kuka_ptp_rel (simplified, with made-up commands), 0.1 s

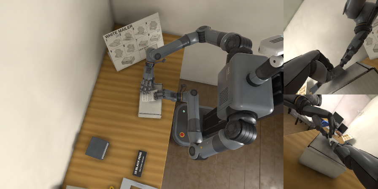R joints 25 47 -37 96 95 -59 -61, 522 -120 57, 1 22 -98, 9 97 22, 28, tips 58 103 74, 33 143 97, 6 153 101, -22 144 97. L joints 21 25 -76 114 114 90 -90, 458 -18 110, 81 8 -58, -57 -10 -81, 0, tips 17 -40 123, 24 -52 124, 6 -53 124, -13 -51 120. Torso joints 723. Base. Camera 486 406 1309, 6 -33 -94, -99 -15 -1

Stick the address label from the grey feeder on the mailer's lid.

R: PTP_REL {A1 -0.08, A2 -0.54, A3 -0.27, A4 -0.68, A5 -0.22, A6 0.24, A7 -0.51}
R: GRIP(28.2)
